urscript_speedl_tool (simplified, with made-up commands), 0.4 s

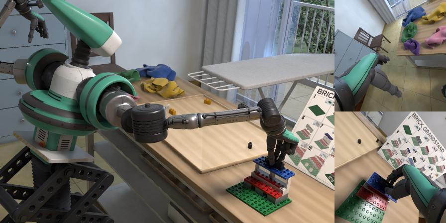R 369 605 1090, 1 100 1, 74 -1 67, 11, tips 15 32 124, 23 58 125, 6 56 125, -10 43 56, -22 42 50. L -571 430 1816, -2 100 -1, -35 -2 -94, 96, tips 15 12 123, 21 -106 124, 4 -106 125, -13 -107 122, -28 -104 102. Base. Camera 719, 2 39 92, 100 -5 0

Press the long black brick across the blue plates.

right: speedl(in_tool([0.000, -0.001, 0.027, 0.00, 0.00, -0.05]), a=5)
right: rq_move(255)
right: set_thumb([0.002, 0.027, -0.013])
right: set_index([-0.002, -0.010, -0.005])
right: set_middle([-0.001, -0.011, -0.006])
right: set_ring([0.000, 0.000, 0.000])
right: set_little([-0.001, 0.000, 0.003])
left: speedl(in_tool([0.000, 0.000, 0.000, 0.00, 0.00, 0.00]), a=5)
left: rq_move(0)
left: set_thumb([0.000, 0.000, 0.000])
left: set_index([0.000, 0.000, 0.000])
left: set_middle([0.000, 0.000, 0.000])
left: set_ring([0.000, 0.000, 0.000])
left: set_little([0.000, 0.000, 0.000])
set_base([0.000, 0.000, 0.000])
